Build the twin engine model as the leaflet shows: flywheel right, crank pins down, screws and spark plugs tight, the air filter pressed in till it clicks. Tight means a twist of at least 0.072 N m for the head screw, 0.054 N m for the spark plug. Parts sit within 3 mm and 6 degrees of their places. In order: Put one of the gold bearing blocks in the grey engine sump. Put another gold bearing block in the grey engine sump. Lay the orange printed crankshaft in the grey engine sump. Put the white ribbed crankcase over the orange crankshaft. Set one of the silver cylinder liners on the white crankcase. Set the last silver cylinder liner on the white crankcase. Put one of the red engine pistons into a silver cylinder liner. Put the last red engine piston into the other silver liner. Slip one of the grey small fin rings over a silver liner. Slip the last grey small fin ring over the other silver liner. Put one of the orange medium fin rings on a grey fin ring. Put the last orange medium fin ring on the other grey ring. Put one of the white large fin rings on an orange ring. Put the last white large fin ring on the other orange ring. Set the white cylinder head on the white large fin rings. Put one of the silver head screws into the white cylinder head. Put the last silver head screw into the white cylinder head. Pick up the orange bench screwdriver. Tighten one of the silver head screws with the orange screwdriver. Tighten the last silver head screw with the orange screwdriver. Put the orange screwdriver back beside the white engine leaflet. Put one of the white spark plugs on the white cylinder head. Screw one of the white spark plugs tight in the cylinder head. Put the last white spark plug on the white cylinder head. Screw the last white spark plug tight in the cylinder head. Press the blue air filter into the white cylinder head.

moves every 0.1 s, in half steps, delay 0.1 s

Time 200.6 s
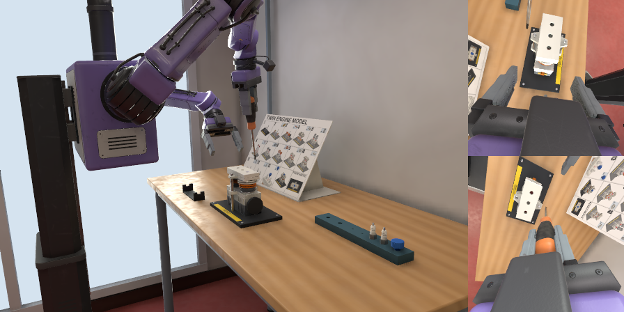C511 R511527547505600507561491579029e501457463 L491561569530571436410499457094e398509636

R501532502489524509500
hold
hold
hold
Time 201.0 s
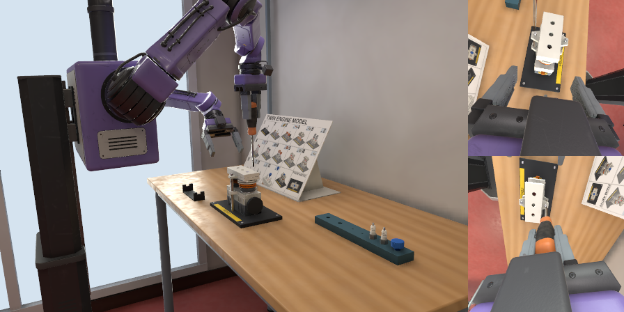C511 R511532548500600500573500569029e500458467 L491561569530571436410499457094e398509636

R500500500
hold
R500500500500494500500
R502500499500460500500
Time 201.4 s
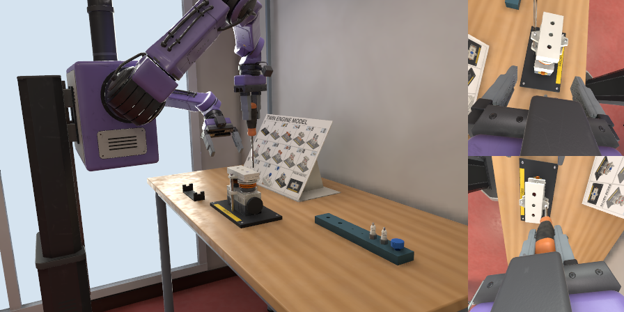C511 R511532548500600500571500570029e500458467 L491561569530571436410500457094e398509636

R502500499498418501500
R502502499498386501500e542546492
R502502499498372501500
R502502499500368500500
